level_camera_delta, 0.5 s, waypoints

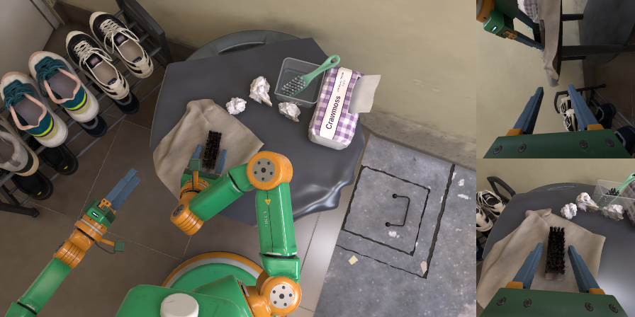R -66 990 242, 16 62 76, 98 0 -21, 52. L -259 1008 181, 55 19 81, -10 98 -16, 50. Camera 1475, 0 98 22, 100 0 0

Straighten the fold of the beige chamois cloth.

R501459526499500501506 L500500501500500499500
